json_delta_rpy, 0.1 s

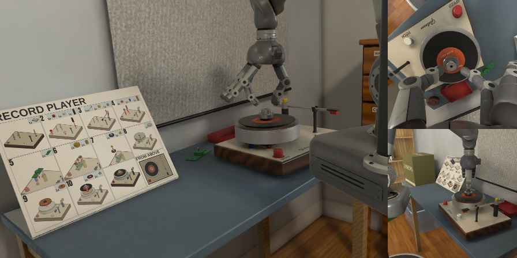R 521 64 191, 1 6 -100, 18 98 6, 38, tips 0 -32 176, 30 123 159, 0 30 178, -30 123 159. Base. Camera -485 604 390, 93 -28 -24, -31 -95 -9

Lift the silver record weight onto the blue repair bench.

{"arm": {"position": {"x": 0.1, "y": 0.0, "z": -6.1}}}
